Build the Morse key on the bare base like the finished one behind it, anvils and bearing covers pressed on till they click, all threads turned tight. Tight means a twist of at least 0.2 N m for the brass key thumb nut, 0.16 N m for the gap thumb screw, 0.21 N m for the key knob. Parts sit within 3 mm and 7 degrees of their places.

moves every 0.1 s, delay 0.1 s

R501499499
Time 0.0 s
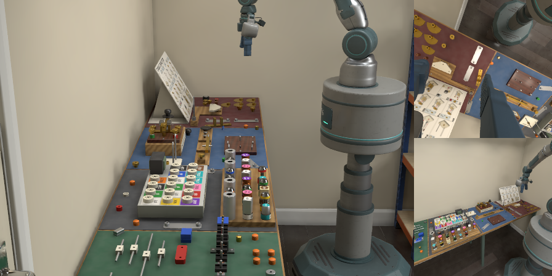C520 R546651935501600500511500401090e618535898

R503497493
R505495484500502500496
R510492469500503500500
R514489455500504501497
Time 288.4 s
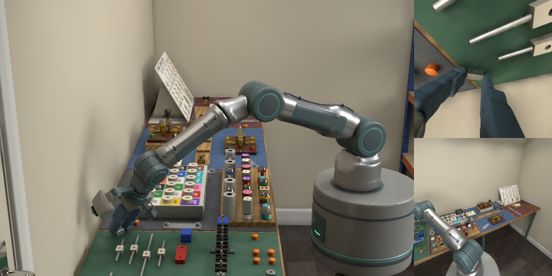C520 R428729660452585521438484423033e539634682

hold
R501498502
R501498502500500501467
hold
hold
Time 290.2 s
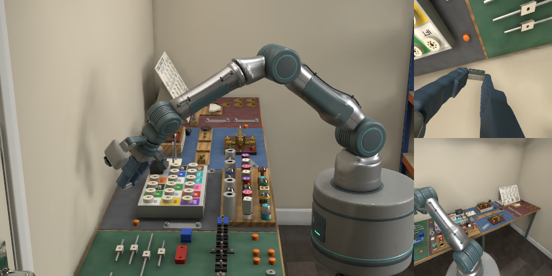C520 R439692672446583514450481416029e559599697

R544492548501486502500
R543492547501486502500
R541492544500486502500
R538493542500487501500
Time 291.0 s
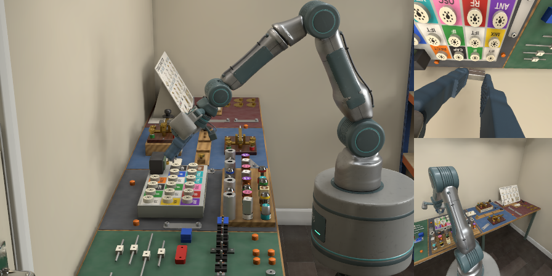C520 R470686705439579493484478404029e588579718

R521497522500493501500
R521503522500493501500
R520507521500493501500
R514511515500495501500
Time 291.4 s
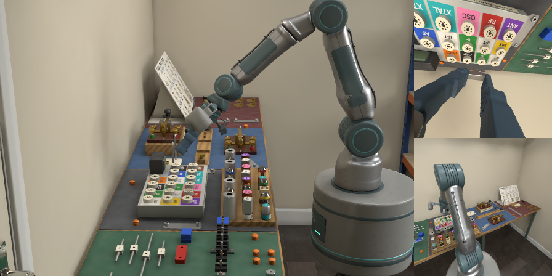C520 R478686714439578486494478403029e594577722

R507514507500497501500
R503512502
R501505501501500500500
hold
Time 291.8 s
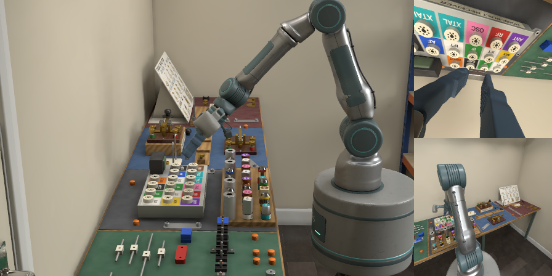C520 R481691718438577484498478403029e592577723

R501499499
hold
hold
B499496500
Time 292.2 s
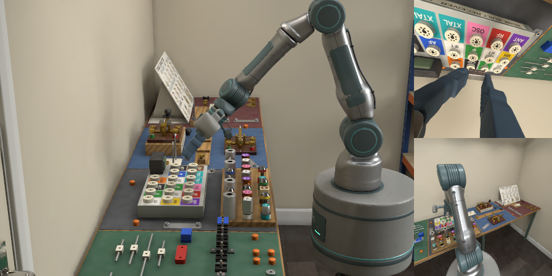C520 R481691717439577484498478402029e592577723

B498487500
B497475500
B495463500
B493452500
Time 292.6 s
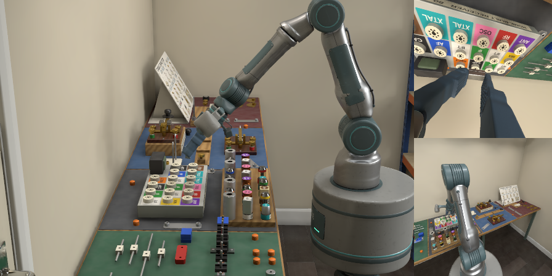C520 R481691726439577485498479402029e592577732

B492444500
B491439500
B490435500
B490433500
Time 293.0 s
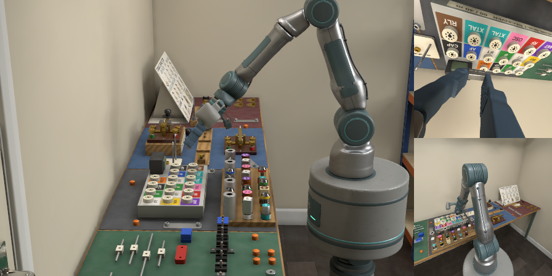C520 R482691752439577484498478402029e593577758

B491434500
B491438500
B492444500
B493452500
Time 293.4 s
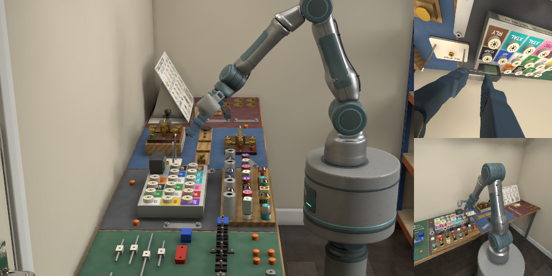C520 R483691779439577484498478402029e594577784

B495462500
B496473500
B498486500
hold
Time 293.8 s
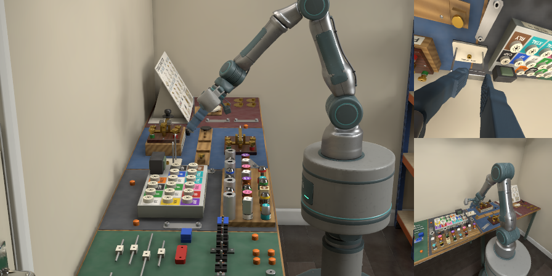C520 R483691791439577484498478402029e594577795

hold
hold
hold
R507501507
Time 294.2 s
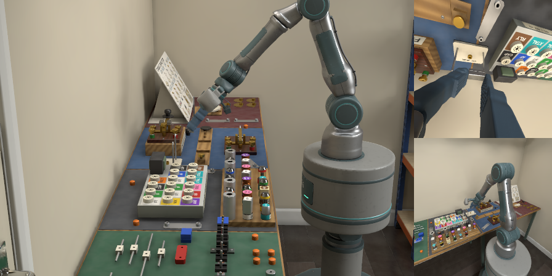C520 R483691791439577484498478402029e594577796

R515503515
R526506527
R534510537
R539513544
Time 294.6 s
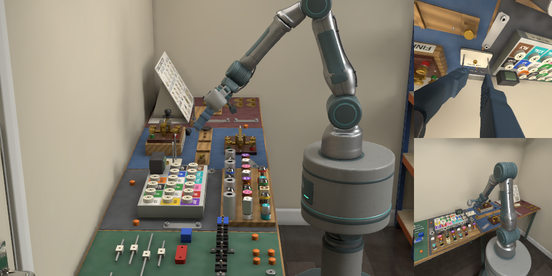C520 R493694801438577484498478402029e599576799

R541514546
R543514546
R543514547
R543514547
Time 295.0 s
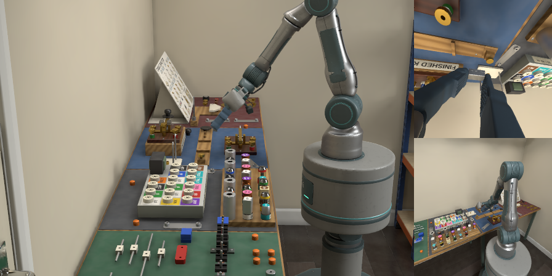C520 R508699818438577483498477403029e603575804

R543514547
R542513546
R542514545502500499500
R538513541
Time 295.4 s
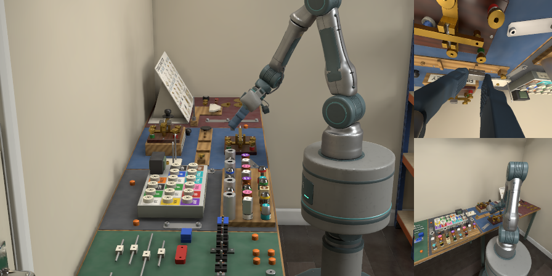C520 R528706840438576483499478403029e606576814

R532512534
R520513521
R510513509
R503509502
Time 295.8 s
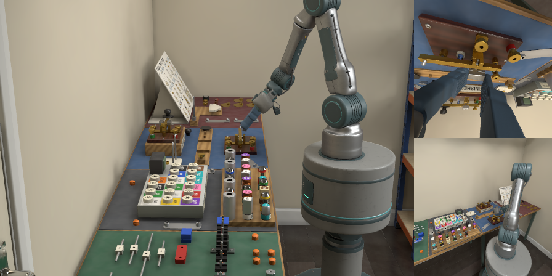C520 R537711849438577484498478402029e606578821

hold
hold
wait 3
R501499498
hold
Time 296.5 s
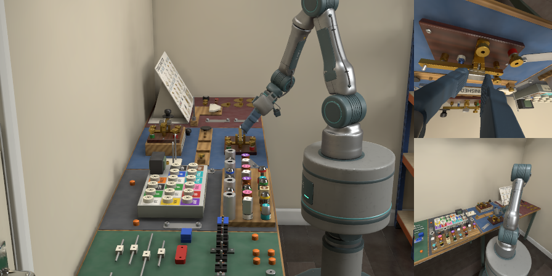C520 R537712850438577484498479402029e605579823

hold
hold
R500500499
R499501498
R499503498
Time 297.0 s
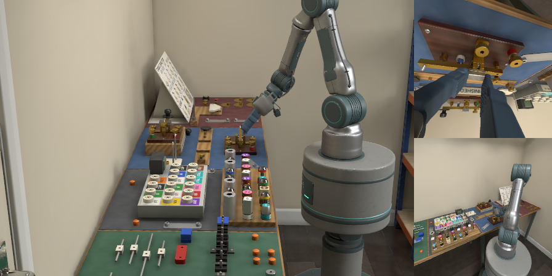C520 R537713849439577484498479402029e604579823

R500503499499501500500
R501502499
R501501500
R501502499
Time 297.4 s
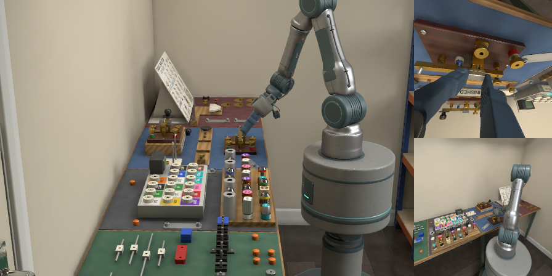C520 R537714849438577484498478403029e603580825

R501499499
hold
hold
hold
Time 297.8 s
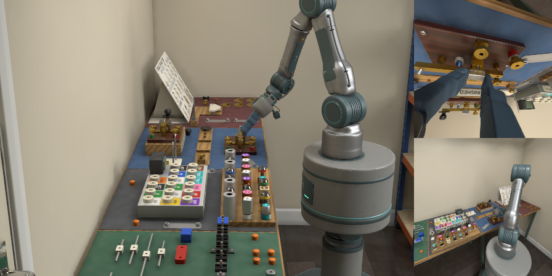C520 R537714849438577484498478403029e603580825

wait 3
R500499499
R499499498
R498499497
R497499496
hold
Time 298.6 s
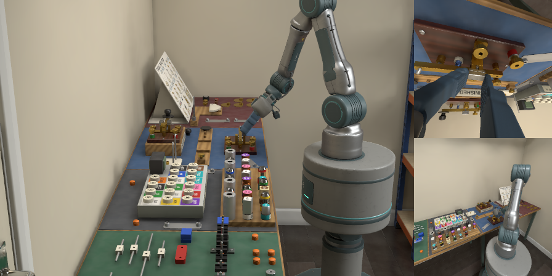C520 R536714848439578484497478402029e603579824

hold
R498500498
R498501498500500500500
R499503498502500494500
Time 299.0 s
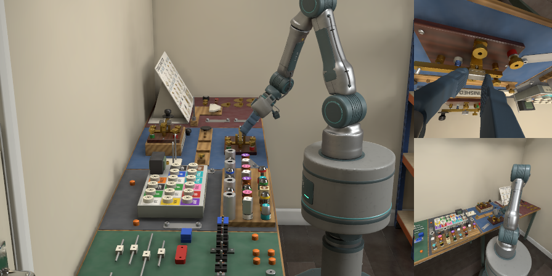C520 R536715848439578485497478402029e603579824

R499503499504499489500
R499501499504500491500
hold
hold
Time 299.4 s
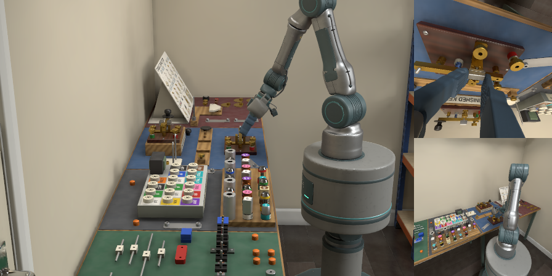C520 R536716848449585488495484401029e602579820

R500500500
hold
R499502500500499501500
R499504500
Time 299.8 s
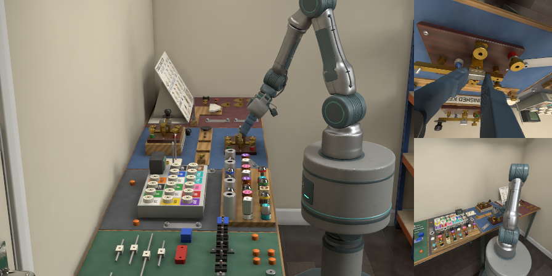C520 R536716848448585488496483402029e602579821

R499506500
R499507501
R498508501
R498509500
hold
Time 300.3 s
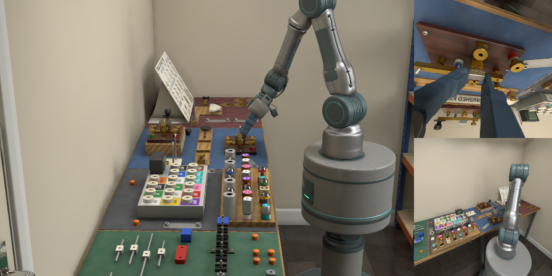C520 R536716848448584488496483401029e601579821

hold
R498507500
R498504500
R498502500
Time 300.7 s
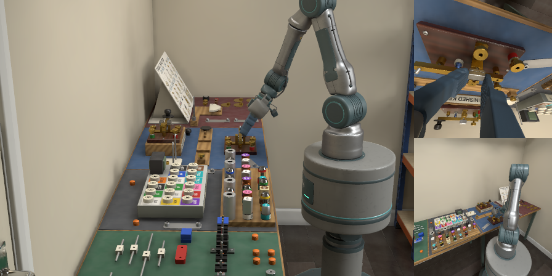C520 R536716848448585488496484401029e602579821

R498501500
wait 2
R498500501
R498499501500500500510
R498499501500500500507
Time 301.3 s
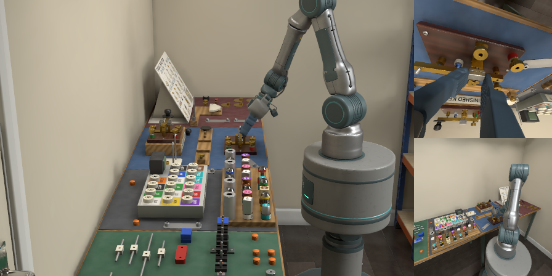C520 R536716848448585488496483401029e602579821

hold
R499499501
hold
R500498500
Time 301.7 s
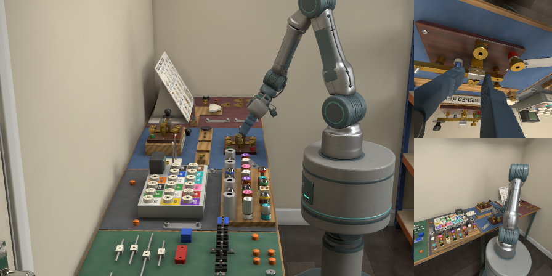C520 R536716848449585487496483402036e602579821

R500496499
R500489499
R499482501500500500500
R488482510500500498500
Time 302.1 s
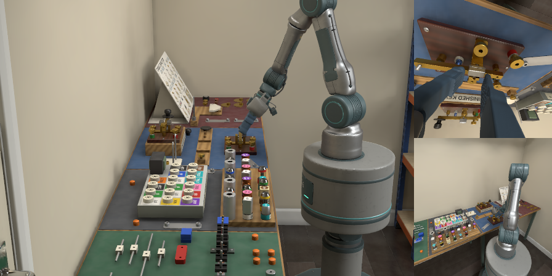C520 R535712848448585488496483402036e604577818

R476489521500500495500
R464498530501499493500
R458503535501499493500
R455506538501499493500
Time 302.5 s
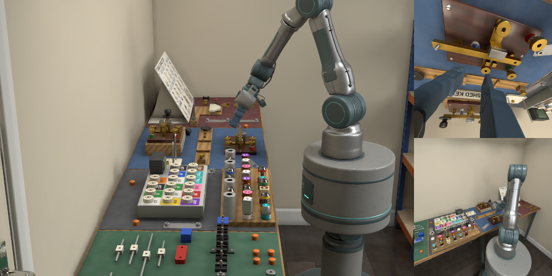C520 R521711860456589487496484401036e595582824

R455506539501500493503
R455506539501500493500
R455505538502499493500
R455506538502499493500
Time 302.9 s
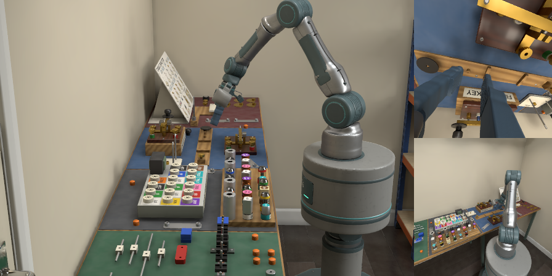C520 R504714875466593487495485401039e583590833

R455506538502500493500
R455506539502499493500
R456505538502499493500
R461504533502499494500
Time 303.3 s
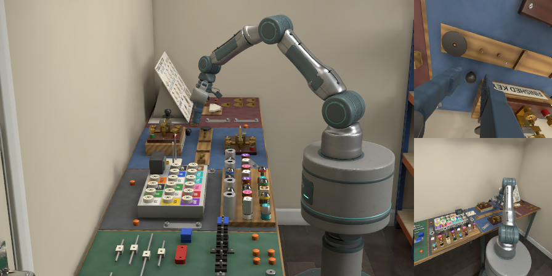C520 R485717892477597489495487401039e567607843

R468504527502500496500
R479505517501500498500
R489507508
R497505503
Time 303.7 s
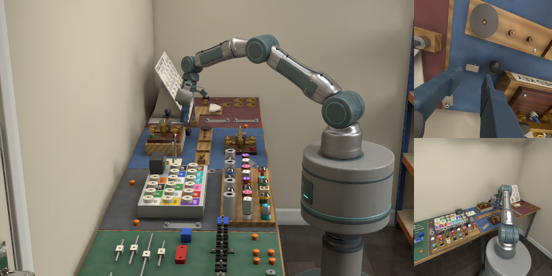C520 R473720902484598489495489401039e556627851

R500501500
hold
hold
hold
R501508501501499500500
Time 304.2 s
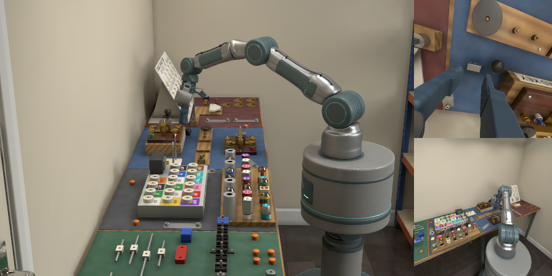C520 R473721903483598490495489401039e555629852

R501518502501498499500
R501522501501498499500
R501517500501499500496
R502510500
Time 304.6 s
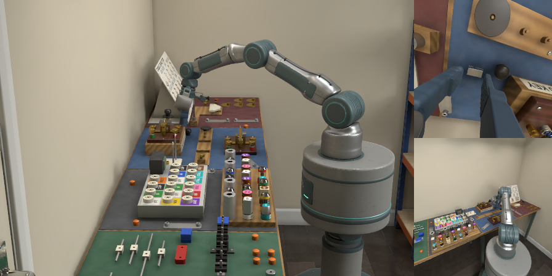C520 R473728904484598490497490401039e553633853

R501503501
R501499501
hold
R501498500500500500465
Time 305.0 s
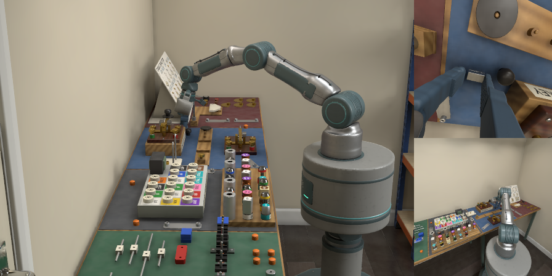C520 R473731904484598491497490401035e553634853

hold
R501498499
hold
hold
hold
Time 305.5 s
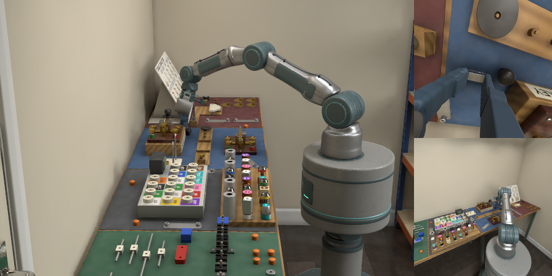C520 R473731904484598491497490401029e553634853

hold
hold
R502497499
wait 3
R501489499
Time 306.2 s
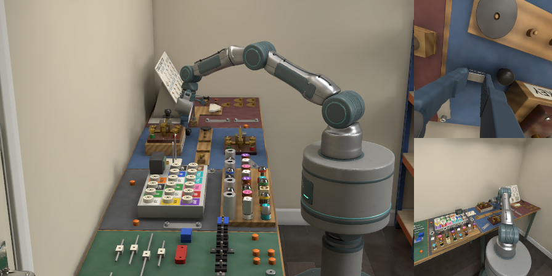C520 R473731904484598491497490401029e553634853

R502478498
R506463494
R513455488
R524458476499500498500
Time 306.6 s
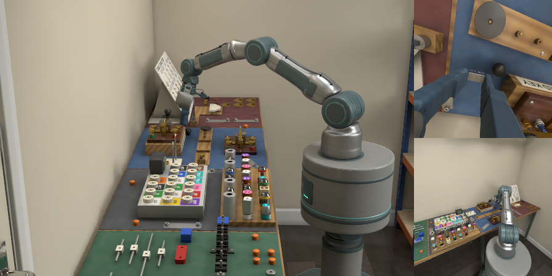C520 R475718902484598491497490401029e557625850

R535470465
R542484459498500497500
R546493457498500497500
R546499456498500496500
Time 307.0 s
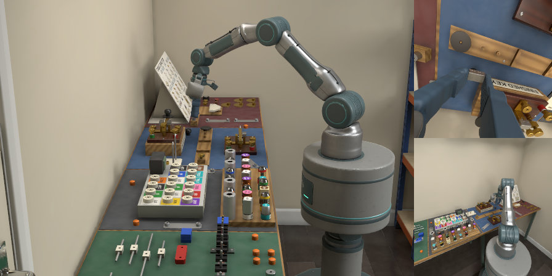C520 R491710886487599489496489401029e568604840

R546500455498500496500
R546499455498500496500
R546499455498500496500
R546499456498500496500
